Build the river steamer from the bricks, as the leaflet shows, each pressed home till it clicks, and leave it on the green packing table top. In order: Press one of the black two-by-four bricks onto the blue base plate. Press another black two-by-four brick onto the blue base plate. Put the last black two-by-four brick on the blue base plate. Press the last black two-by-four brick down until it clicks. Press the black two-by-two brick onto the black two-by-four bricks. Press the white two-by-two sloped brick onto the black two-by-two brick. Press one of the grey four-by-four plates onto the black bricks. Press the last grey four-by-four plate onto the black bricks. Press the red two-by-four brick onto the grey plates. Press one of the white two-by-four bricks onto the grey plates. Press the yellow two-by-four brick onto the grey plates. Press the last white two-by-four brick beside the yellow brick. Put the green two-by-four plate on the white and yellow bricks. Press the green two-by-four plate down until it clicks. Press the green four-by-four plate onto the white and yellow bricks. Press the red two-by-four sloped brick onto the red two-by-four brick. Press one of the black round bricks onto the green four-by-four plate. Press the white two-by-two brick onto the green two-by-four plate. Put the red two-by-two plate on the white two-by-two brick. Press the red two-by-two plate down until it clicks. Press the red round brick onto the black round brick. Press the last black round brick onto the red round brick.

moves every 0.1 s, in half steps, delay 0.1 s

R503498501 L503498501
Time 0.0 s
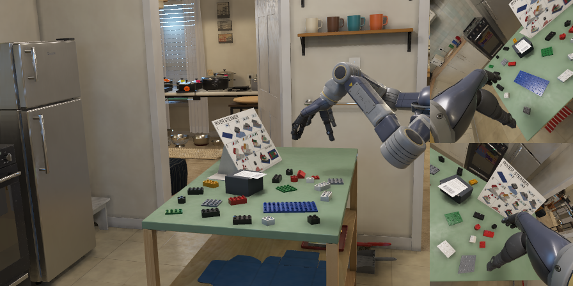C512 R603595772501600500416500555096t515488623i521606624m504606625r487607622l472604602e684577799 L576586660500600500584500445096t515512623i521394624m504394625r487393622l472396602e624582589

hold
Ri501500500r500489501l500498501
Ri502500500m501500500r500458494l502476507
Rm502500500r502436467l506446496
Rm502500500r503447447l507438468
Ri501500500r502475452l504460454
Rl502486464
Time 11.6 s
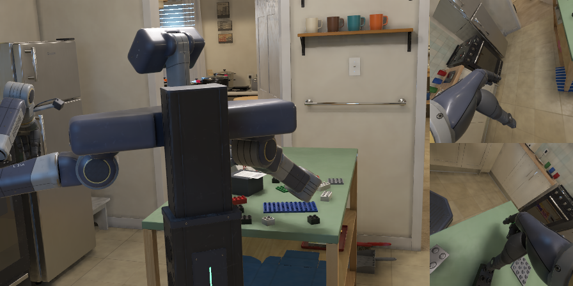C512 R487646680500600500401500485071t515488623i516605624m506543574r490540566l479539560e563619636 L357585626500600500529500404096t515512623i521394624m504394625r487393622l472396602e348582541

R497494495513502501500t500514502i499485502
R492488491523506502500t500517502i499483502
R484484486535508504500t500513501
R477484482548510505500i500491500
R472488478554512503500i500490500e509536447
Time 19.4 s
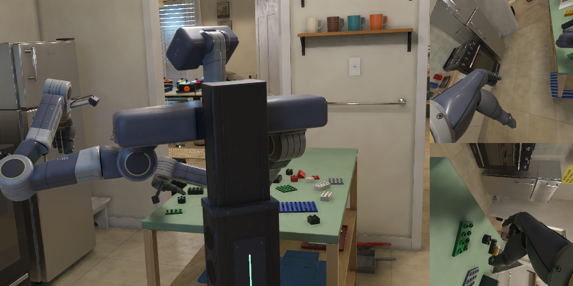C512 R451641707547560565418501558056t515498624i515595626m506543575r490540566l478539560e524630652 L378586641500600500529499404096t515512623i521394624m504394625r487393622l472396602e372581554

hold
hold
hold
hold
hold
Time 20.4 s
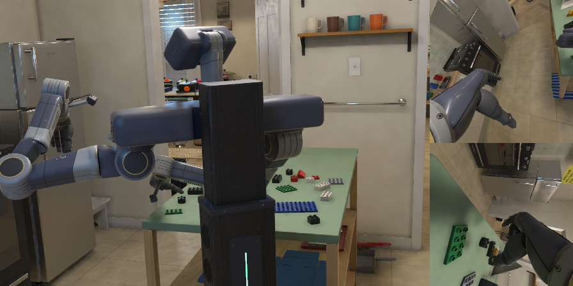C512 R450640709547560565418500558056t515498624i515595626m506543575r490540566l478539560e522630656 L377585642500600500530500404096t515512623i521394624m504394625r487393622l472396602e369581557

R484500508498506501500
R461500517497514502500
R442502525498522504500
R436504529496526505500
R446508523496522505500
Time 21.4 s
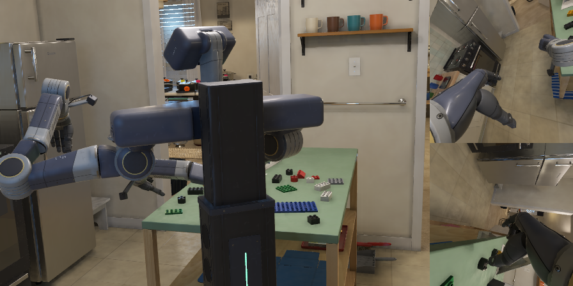C512 R433643716557564551434500575056t515498624i515595626m506543575r490540566l478539560e498614654 L377585642500600500530500404096t515512623i521394624m504394625r487393622l472396602e369581558

hold
hold
Rt500499500i501501500m500500504
Rt500496500i504505500m499505522
Rt500492499i506509499m499529543
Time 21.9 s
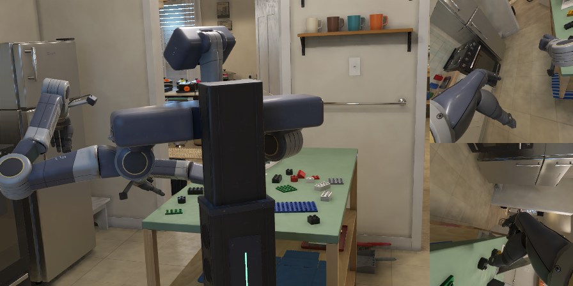C512 R433643716558564551434500575056t515498624i516596626m506543577r490540566l478539560e498614654 L377586642500600500530500404096t515512623i521394624m504394625r487393622l472396602e369581557

Rt500491499i507509499m500552544
Rm501553528
Rm501539509
Rm501519501
hold
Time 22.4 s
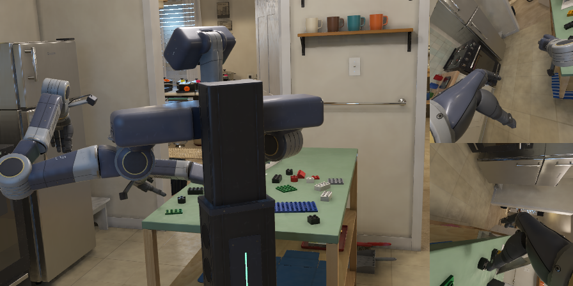C512 R433643716558564551434500575096t515488623i523605625m506602626r490540566l478539560e498614654 L377586642500600500530500404096t515512623i521394624m504394625r487393622l472396602e369581557

hold
hold
R502488499e498486501 L503488498e499490503
R503472501e498470501 L503472498e499474503
R504458500e498460501 L503458498e499462503
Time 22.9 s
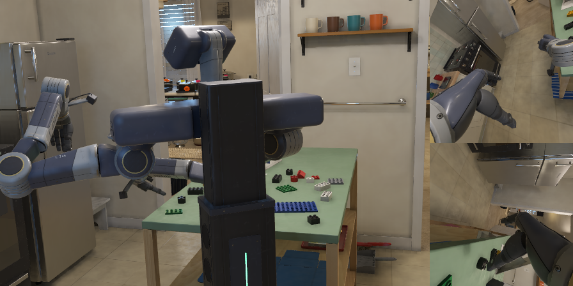C512 R433641716558564551434500575096t515488623i523604625m506606626r490540566l478539560e498613654 L377584642500600500530500404096t515512623i521394624m504394625r487393622l472396602e369581558

R503454498e497458499 L503454498e499458503
R503458498e497460499 L503458498e499460503
R501470497e498464497 L502470499e500470500
R502488499e498480497
hold
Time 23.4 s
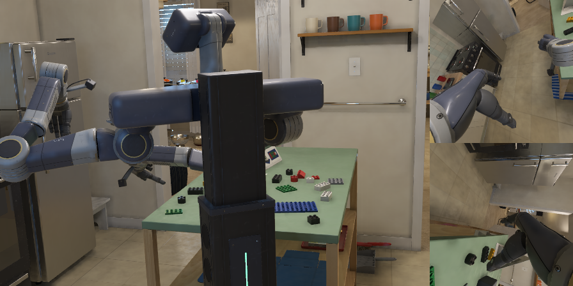C512 R433631716558564551434500575096t515488623i523604625m506607626r490540566l478539560e498603654 L377574642500600500529500404096t515512623i521394624m504394625r487393622l472396602e369570558

hold
hold
R503496498
R507496500498502501500t500504502i501495501m500495500
R516498511494508506500t500511502i501488501m500488500
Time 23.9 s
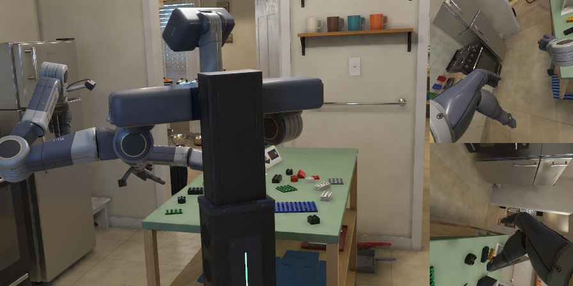C512 R433631716558564551434500575096t515488623i523604625m506606626r490540566l478539560e498602654 L377574642500600500530500404096t515512623i521394624m504394625r487393622l472396602e369570557

R529498524491514513500t500512501
R544498536487522520500t500512501m500489500
R555498546484528524500i500494499m500488500
R557498549484530527500t500504499i500491500m500488500
R556500547485528529500t500502498i500490500m500488500
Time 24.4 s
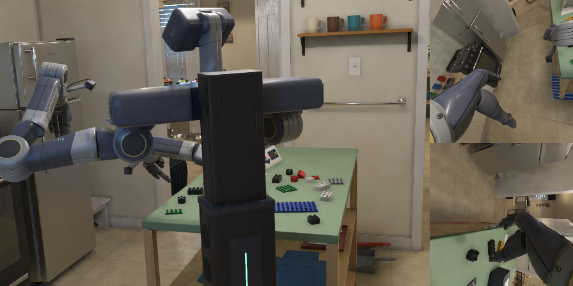C512 R443632725554578531450500587070t515504626i524590626m506588626r490540566l478539560e501602658 L377574642500600500530500404096t515512623i521394624m504394625r487393622l472396602e369570557

R557502545486528530500t500507499i500490500m500495500 L503498498
R558506546487530532500t500510500i500496500m500495500
R558508546490530533500t500511500i500495500m500496500
R558512543493528533500t500504500i500496499m500494499
R557516542494528532500t501516498i499488498m500489497r500500497l501500498
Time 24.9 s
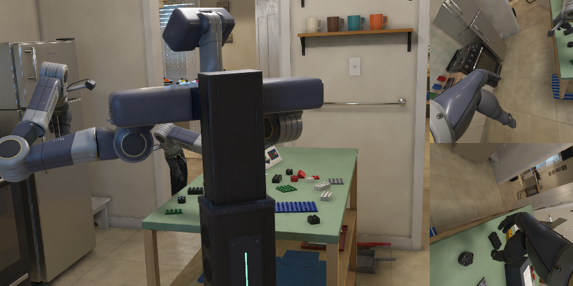C512 R458635737533594508476500597049t515514625i524578626m506578626r490540566l478539560e510602663 L377574642500600500530500404096t515512623i521394624m504394625r487393622l472396602e369570557

R556522540496530531500t500501500i500498500m500499500r500501500l501500500
R552530538499530532500i500503501m500503501r500500501
R546534532499528529500t499495501i500506501l500500501
R533532522501522523500t500498500i500503500
R520526513501514516500
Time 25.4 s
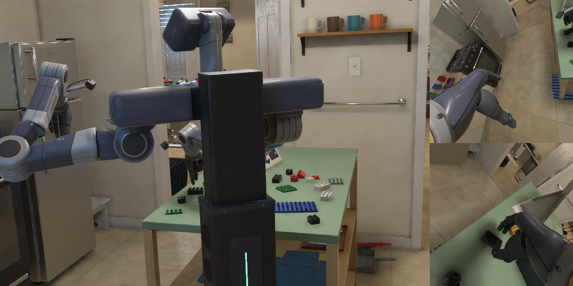C512 R470643748505600499504500600045t515517625i524577626m506577625r490540566l479539560e519607664 L377574642500600500530500404096t515512623i521394624m504394625r487393622l472396602e369570557

R510514505
R504502500501502502500
hold
hold
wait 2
R503498498
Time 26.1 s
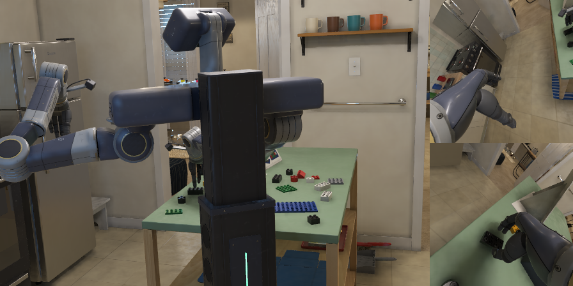C512 R471646749500600500508500600045t515517624i524577626m506577625r490540566l479539560e520609663 L377574642500600500530500404096t515512623i521394624m504394625r487393622l472396602e369570557

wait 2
R502500499t500502500i500499500m500499500
R502514499t500504500i500498500m500498500r500500499
R499526498500498500500t501512498i500494499m500494498r500500498l500500498
R499528498t500505500i500495500m500495500r500500499l501500500
R502522499t500503500i500495500m500495500l500500501
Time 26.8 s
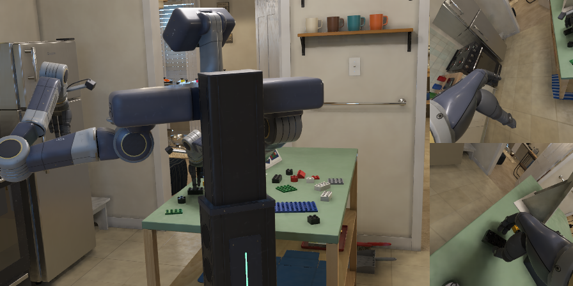C512 R471650749500600500507500600034t516524624i524573625m506573625r490540565l479539559e520610663 L377574642500600500530500404096t515512623i521394624m504394625r487393622l472396602e369570557

R503512498t499501501i500496500m500497501r500500501l500500501
R503504498i500495500m500495500
Rt500503500i500495500m500495500
Rt500501500i500499500m500499500
R502496499t501517495i499494498m500494497r500501499l500500498
R502486499t503532488i498487495m499487494r500500497l501500497
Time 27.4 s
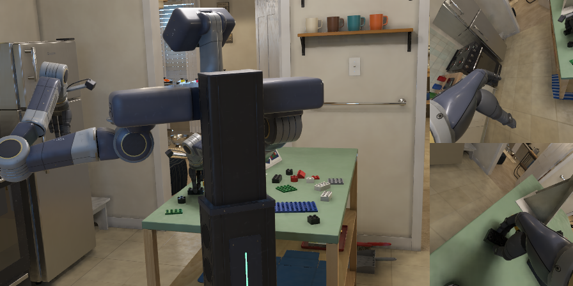C512 R471652749500600500507500600029t515524625i524568626m506568626r490540566l479539560e520610662 L377574642500600500530500404096t515512623i521394624m504394625r487393622l472396602e369570557

R505470497t505540483i498481494m499482492
R523448483r500500497l501501497e521506503
R545432469t504537484i498480494m499481492r500500497
R564436455i497480493l500500498
R577446446r500500497l500500498
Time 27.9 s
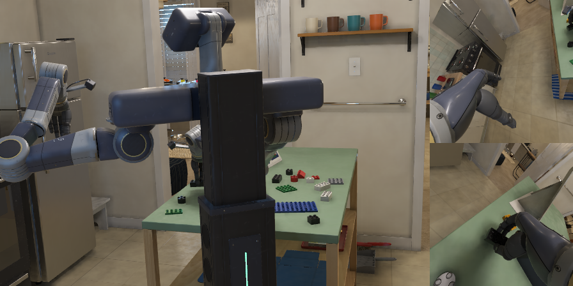C512 R476642746500600500507500600025t515528624i524568625m506568625r490540562l479540556e525613662 L377574642500600500529500404096t515512623i521394624m504394625r487393622l472396602e369570557

R584460442
R587470440t504537483r500501497l500501498
R588478437
R590484436
R592492437r500501498l500501498
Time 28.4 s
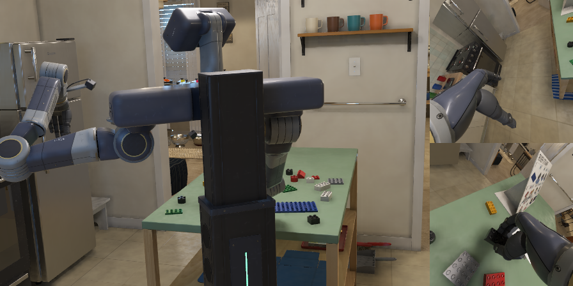C512 R498631730499600501507500600025t515528624i523568625m505568625r490541558l479540553e537624653 L377574642500600500530500404096t515512623i521394624m504394625r487393622l472396602e369570557

R592498437
R592504437
R592510437r499501499
R591518438
R588526437
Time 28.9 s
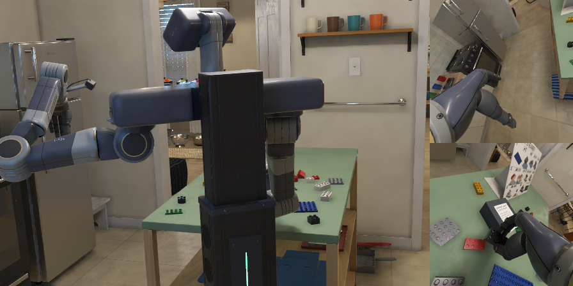C512 R523631713499600500507500600025t515528624i523568625m505568625r490542556l478541551e546634637 L377574642500600500530500404096t515512623i521394624m504394625r487393622l472396602e369570557

R585536439
R579546445
R565554457 L502498499
R546556468
R524542482t503537483r500501500
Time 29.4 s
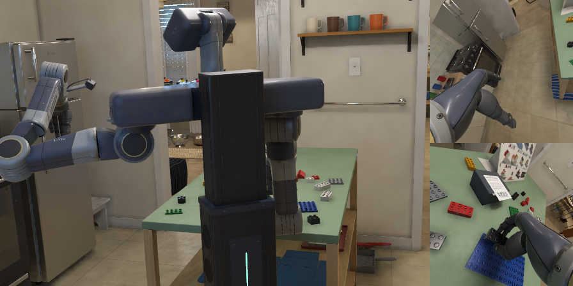C512 R545642698499600500507500600025t515528624i523568625m505568625r490542556l478542551e546640613 L377574642500600500530500404096t515512623i521394624m504394625r487393622l472396602e369570558

R510522494
R502508499
R502502499
hold
hold
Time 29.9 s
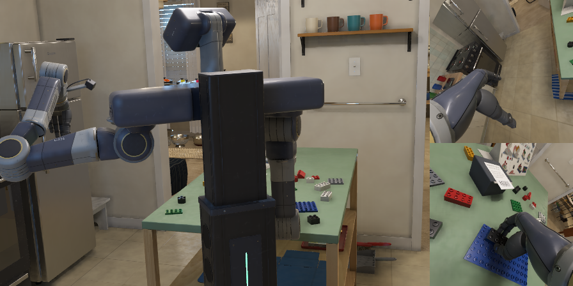C512 R548648696500600499507501600025t515528624i523568625m505568625r490543556l478542551e544641607 L377574642500600500530500404096t515512623i521394624m504394625r487393622l472396602e369570558

R498504497502498499500
R497506495502496499500
R498508497500496500500
R501508497
R502506499
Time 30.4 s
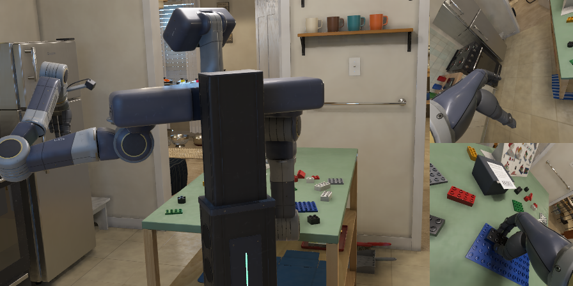C512 R547650695500600500505500600025t515528624i523568625m505568625r490543556l478542551e543641605 L377574642500600500530500404096t515512623i521394624m504394625r487393622l472396602e369570558

hold
hold
R502510499t503537483m501482492
R503520498
R503528498500498500500
R502534499
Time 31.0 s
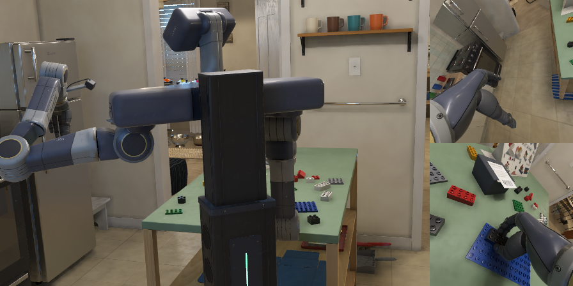C512 R547650695500600501505499600025t515527624i523567625m506567624r490543556l478542551e543640604 L377574642500600500530500404096t515512623i521394624m504394625r487393622l472396602e369570558

R502530499t505538483
hold
hold
R501514497t503530489i499486496m499487495
R501500497t501511498i500495499m500495499
